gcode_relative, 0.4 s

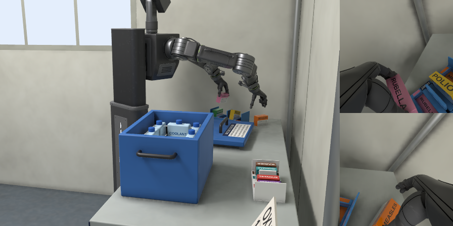R 581 -326 112, 2 7 -100, 97 -23 0, 81, tips 13 -10 103, 20 89 104, 5 89 106, -8 34 55, -18 33 50. L 540 -102 155, -8 -15 -99, -99 -9 9, 74, tips 13 5 105, 20 -84 106, 5 -79 105, -9 -36 47, -18 -35 42. Base. Camera -1266 -1551 580, 66 71 -23, 73 -68 0

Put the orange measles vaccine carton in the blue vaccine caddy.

T1 G91 G1 X4.4 Y-11.3 Z-13.1 A-2.0 B0.9 C-3.0 S80.2
T2 G91 G1 X-2.0 Y-14.4 Z-16.3 A0.0 B0.2 C2.8 S59.0
